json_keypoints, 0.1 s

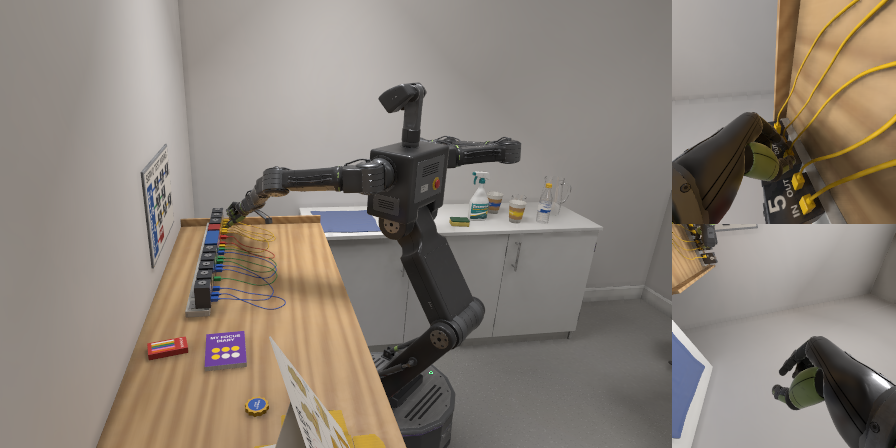R 318 -473 314, 80 -24 -54, 55 65 53, 7, tips 15 31 125, 15 62 126, 7 44 74, -10 40 66, -21 39 59. L 716 266 52, 54 49 -68, -66 75 1, 0, tips 17 -38 124, 15 -61 125, 6 -45 62, -10 -43 56, -22 -41 51. Base. Camera -816 1483 781, 58 -74 -35, -78 -62 3
{"right": {"points": [221.3, -444.5, 379.3, 310.2, -482.2, 306.7, 325.2, -464.6, 321.1], "thumb": [14.7, 31.0, 124.7], "index": [15.2, 62.5, 125.8], "middle": [6.6, 43.9, 74.0], "ring": [-9.7, 40.1, 66.2], "little": [-21.2, 38.9, 59.4]}, "left": {"points": [651.1, 207.2, 134.1, 709.9, 273.6, 52.6, 723.1, 258.6, 52.4], "thumb": [17.2, -38.4, 123.9], "index": [15.4, -61.2, 125.0], "middle": [6.5, -44.7, 62.3], "ring": [-10.0, -43.0, 55.7], "little": [-21.8, -41.4, 50.9]}, "base": [0.0, 0.0, 0.000]}

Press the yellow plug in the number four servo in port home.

{"right": {"points": [221.5, -444.5, 379.0, 310.5, -482.3, 306.6, 325.4, -464.7, 320.9], "thumb": [14.9, 30.9, 124.8], "index": [14.6, 62.7, 125.6], "middle": [6.6, 44.3, 73.3], "ring": [-9.8, 40.1, 66.3], "little": [-21.1, 39.1, 59.5]}, "left": {"points": [653.1, 213.3, 134.5, 712.3, 279.4, 53.1, 725.4, 264.4, 52.9], "thumb": [21.1, -61.6, 113.9], "index": [19.3, -39.0, 115.9], "middle": [6.4, -44.8, 62.3], "ring": [-10.2, -42.5, 55.9], "little": [-21.1, -40.6, 51.6]}, "base": [-0.1, 0.2, 0.000]}
